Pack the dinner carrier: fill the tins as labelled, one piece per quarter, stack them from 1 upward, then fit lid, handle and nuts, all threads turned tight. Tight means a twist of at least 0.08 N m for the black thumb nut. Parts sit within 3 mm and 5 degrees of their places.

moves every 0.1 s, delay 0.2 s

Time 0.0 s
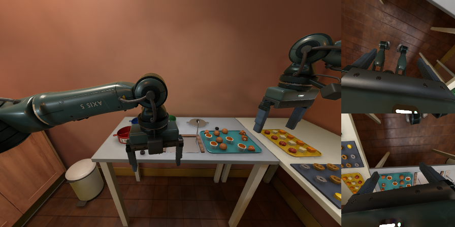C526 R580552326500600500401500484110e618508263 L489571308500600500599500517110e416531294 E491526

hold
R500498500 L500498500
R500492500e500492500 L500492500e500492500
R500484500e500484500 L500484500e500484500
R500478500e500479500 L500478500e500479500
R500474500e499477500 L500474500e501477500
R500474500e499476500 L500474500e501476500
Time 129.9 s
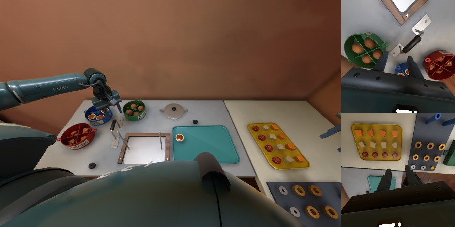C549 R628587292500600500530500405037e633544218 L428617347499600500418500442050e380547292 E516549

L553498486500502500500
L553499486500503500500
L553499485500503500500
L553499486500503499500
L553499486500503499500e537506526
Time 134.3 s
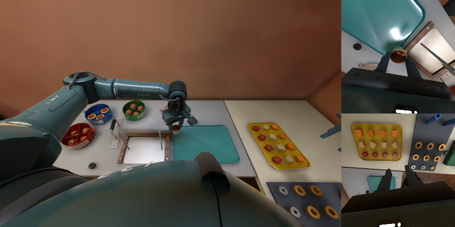C549 R628587292500600500530500405037e633544218 L502617328500600501411500454042e429558324 E516549

L448498520499498500500e455490482
L448498519499497500500e460488481
L449498519500497500500
L449498520500497501500
L449497520500497501500
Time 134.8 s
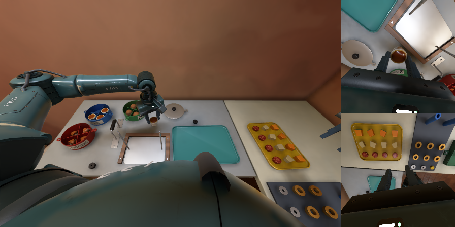C549 R628587292500600500530500405037e633544218 L471615340501600500413501450042e401552313 E516549

L449497519
L448498520501498500500
L448498520500497500500
L449499519500497500500
L449499520500497500500
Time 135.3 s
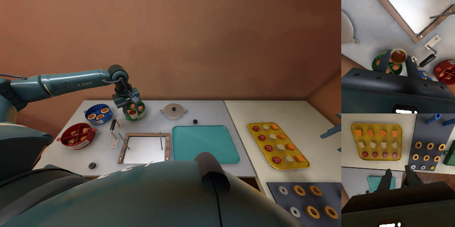C549 R628587292500600500530500405037e633544218 L446614349500600501416501446042e389549303 E516549

L449499520500497501500
L448501520500497501500
L449503519
L449505519500498500500
L448507520501497500500e499498499
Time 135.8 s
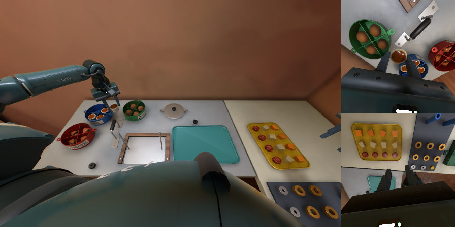C549 R628587292500600500530500405037e633544218 L418614359500600500419500442042e382547295 E516549

L449509520501497501500e503500505
L450510520500497501500e507503509
L452510518500498500500
L460508515501498500500
L471506511
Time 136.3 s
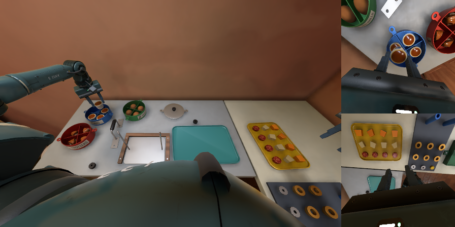C549 R628587292500600500530500405037e633544218 L390619370500600500422500438042e383548296 E516549

L485503506500499501500
hold
hold
hold
L501507500
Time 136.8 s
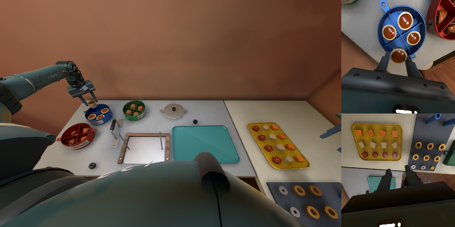C549 R628587292500600500530500405037e633544218 L380621373500600500423500437042e387550300 E516549

L501516499
L501522499500501500500
L501523500
L500521500
L500517500
